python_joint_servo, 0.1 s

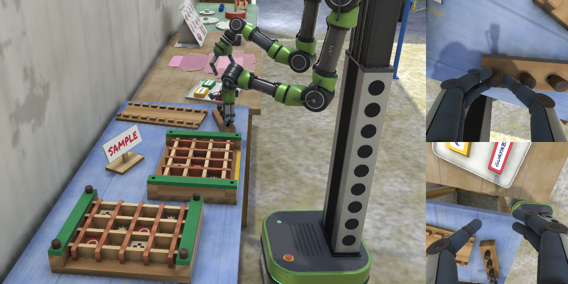R joints 32 -4 119 25 -83 144, 438 -391 149, -1 0 -100, -99 -15 1, 48, tips 0 -33 145, 12 32 147, -12 32 147. L joints -29 1 98 32 -75 126, 436 -38 64, 0 0 -100, 16 -99 0, 17, tips 0 18 146, 12 -16 147, -12 -16 148. Torso joints 720. Base. Camera 566 1769 914, -3 -88 -47, -100 3 1
right.servo_j([0.560, -0.067, 2.070, 0.435, -1.452, 2.505])
right.gripper.move(0.048)
right.move_thumb(0.000, -0.033, 0.145)
right.move_index(0.012, 0.032, 0.147)
right.move_middle(-0.012, 0.032, 0.147)
left.servo_j([-0.504, 0.023, 1.715, 0.551, -1.300, 2.205])
left.gripper.move(0.017)
left.move_thumb(0.000, 0.018, 0.146)
left.move_index(0.012, -0.016, 0.147)
left.move_middle(-0.012, -0.016, 0.148)
torso.move(0.720)
base.move(0.000, 0.000, 0.000)

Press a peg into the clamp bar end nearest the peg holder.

right.move_thumb(0.000, -0.032, 0.146)
right.move_index(0.012, 0.033, 0.147)
right.move_middle(-0.012, 0.031, 0.147)
left.servo_j([-0.503, 0.023, 1.719, 0.550, -1.304, 2.207])
left.gripper.move(0.002)
left.move_thumb(0.000, 0.005, 0.141)
left.move_index(0.012, -0.007, 0.144)
left.move_middle(-0.012, -0.005, 0.144)
